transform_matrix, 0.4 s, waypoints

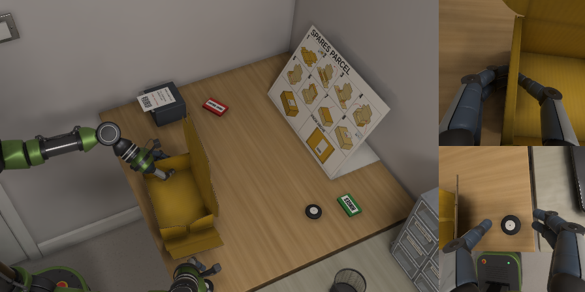R 568 -317 828, 47 16 -87, 2 -99 -17, 68, tips 0 -43 146, 12 42 146, -12 42 147. L 621 104 783, 70 -5 -71, -7 -100 0, 4, tips 0 10 143, 12 -11 145, -12 -12 145. Base. Camera 354 -854 2121, 26 57 -78, 91 -42 0
right matrix: 0.880 0.021 0.475 0.568 -0.062 -0.985 0.158 -0.317 0.471 -0.169 -0.866 0.828; gripper: 0.068; thumb: 0.000 -0.043 0.146; index: 0.012 0.042 0.146; middle: -0.012 0.042 0.147
left matrix: 0.706 -0.069 0.705 0.621 -0.048 -0.998 -0.050 0.104 0.707 0.002 -0.708 0.783; gripper: 0.004; thumb: 0.000 0.010 0.143; index: 0.012 -0.011 0.145; middle: -0.012 -0.012 0.145
base: 0.000 0.000 0.000

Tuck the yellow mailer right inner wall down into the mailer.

right matrix: 0.880 0.030 0.475 0.572 -0.077 -0.976 0.203 -0.295 0.469 -0.215 -0.857 0.839; gripper: 0.069; index: 0.012 0.043 0.146
left matrix: 0.703 -0.072 0.708 0.621 -0.047 -0.997 -0.054 0.103 0.710 0.004 -0.704 0.778; gripper: 0.000; thumb: 0.000 0.001 0.139; index: 0.012 -0.004 0.142; middle: -0.012 -0.004 0.142
